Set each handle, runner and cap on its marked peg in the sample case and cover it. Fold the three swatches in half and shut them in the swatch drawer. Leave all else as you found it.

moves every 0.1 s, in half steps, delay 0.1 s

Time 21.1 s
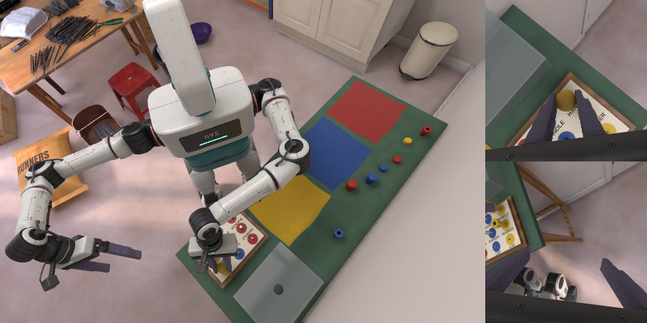C563 R384701266539592493410537477128e322669330 L461715260502594466400500493033e520654328

L500510500
L500510500
L500508500
L500508500
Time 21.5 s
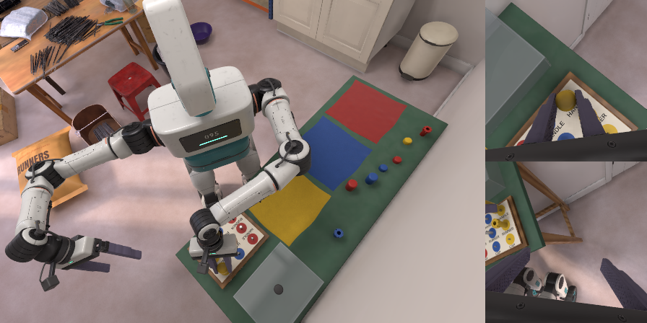C563 R384701266539592493410537477128e322669330 L461717260502594466400500493033e520655328

L500510500
L500510500
L500510500
L500510500
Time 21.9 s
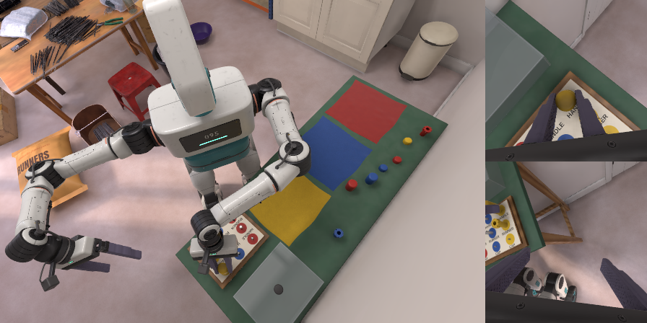C563 R384701266539592493410537477128e322669330 L461719260502594466400500493033e520656328

L500510500
L500510500
L500508500
hold
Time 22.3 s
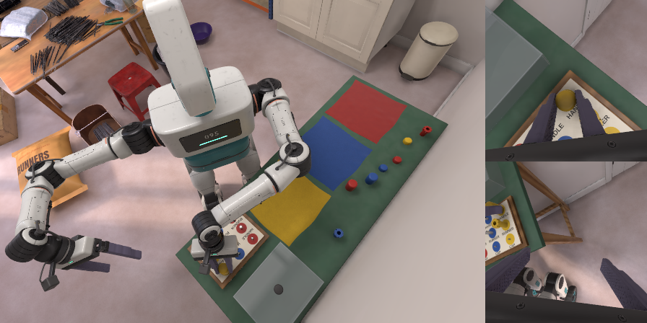C563 R384701266539592493410537476128e322669330 L461721260502594466400500493033e520657328

hold
L500502500501500498515
hold
L500502500500500500500
hold
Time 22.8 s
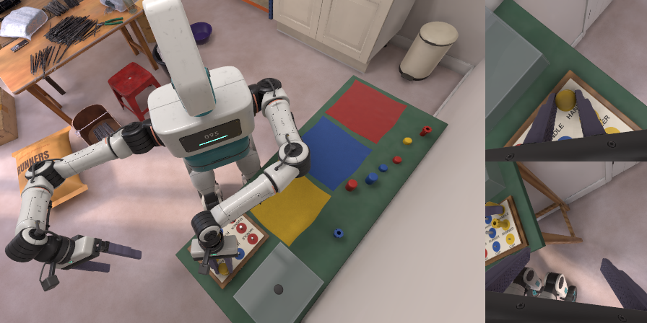C563 R384701266539592493410537476128e322669330 L461722260503594467400501493048e520657327

hold
hold
L499482502
L501462504
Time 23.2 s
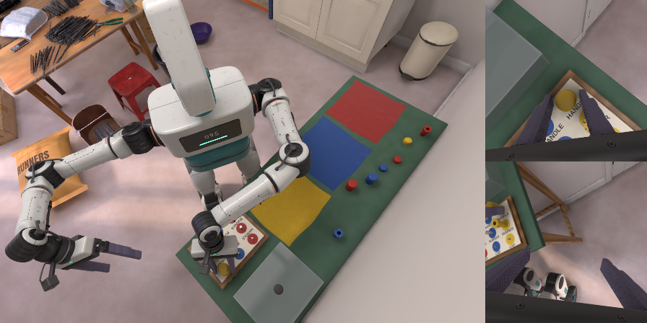C563 R384701266539592493410537477128e322669330 L461720260503594466400500493048e520657328

L501442509
L506432513
L534440518500498500500
L566460528500496500500
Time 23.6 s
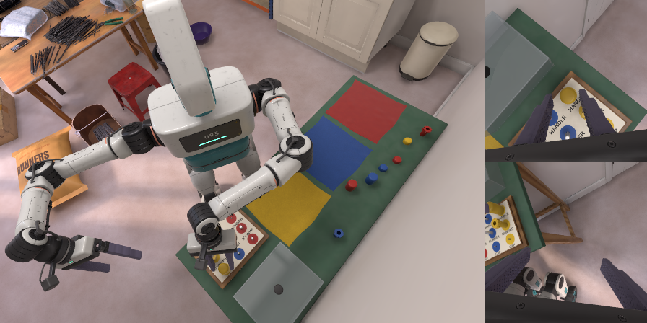C563 R384701266539592493410537476128e322669330 L464707263503594466400500492048e523650330

L587482529500494500500e580484531
L594496529500492500500e583490536
L595502530502492501500
L597502533502492501500
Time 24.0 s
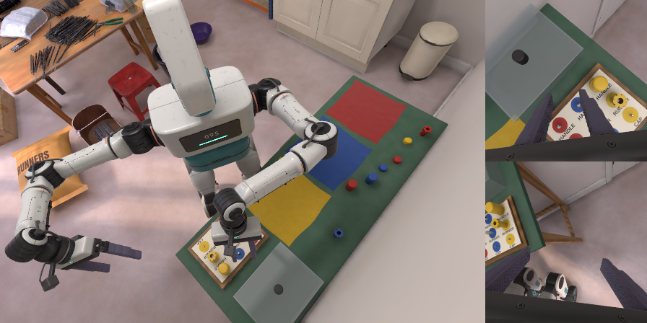C563 R384701266539592493410537476128e322669330 L482705269504594466401500488048e537648336

L597504533502492501500
L595502530501492498500
L595502530501492498500
L595502530503492499500
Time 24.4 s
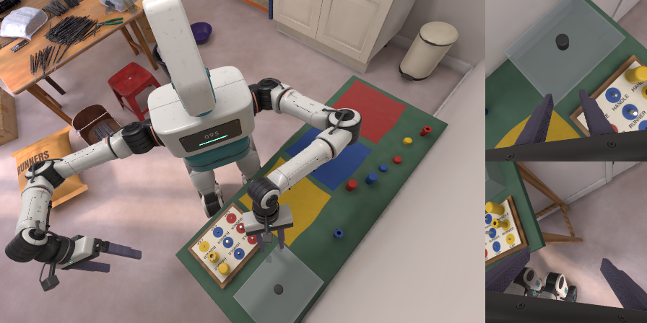C563 R384701266540592493410537476128e322669330 L506705277506594466402500481048e558650350

L597502531502492501500
L595502530500492500500
L595502532501492498500e545508563
L595502532501492498500
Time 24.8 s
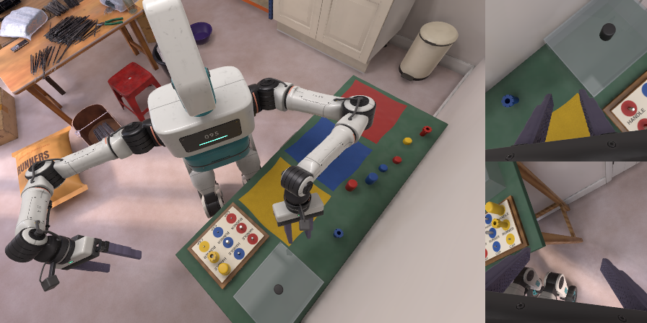C563 R384701266539592493410537476128e322669330 L525706283508594466403499476048e568653360

L595502530500490500500
L596504528502492501500
L593514525503492499500
L583530517501492498500
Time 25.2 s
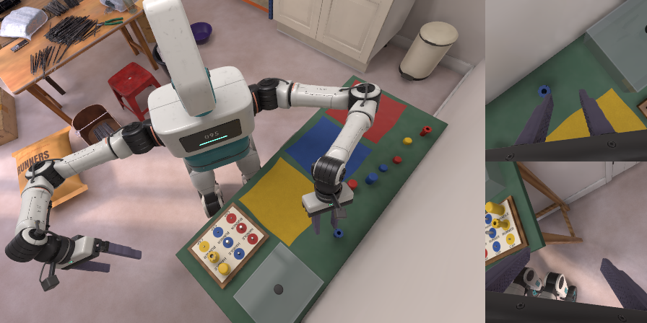C563 R384701266539592493410537476128e322669330 L549707290510594468405499469048e577657377

L558550499
L529562485
L513558481e500512494
L506548483
